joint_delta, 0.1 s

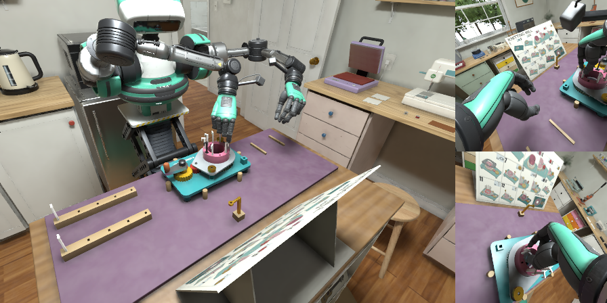R joints 127 0 -112 87 88 -93 123, 490 43 149, 2 -1 -100, 73 -68 3, 6, tips 15 32 124, 16 62 125, 7 44 69, -10 42 59, -22 40 54. L joints 115 78 -105 102 126 -44 -10, 519 253 177, 1 -47 -88, -88 41 -23, 31, tips 15 -24 124, 23 -69 125, 6 -70 125, -10 -40 66, -22 -39 60. Torso joints 228. Base. Camera 1005 -380 558, -64 52 -57, 61 79 4

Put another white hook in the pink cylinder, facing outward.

R501500501499501499498498t500501501i500499501m500500502r500499504l501498503 L500500500500500500500501t500500500m500499500r500500500l500500500 B500500500
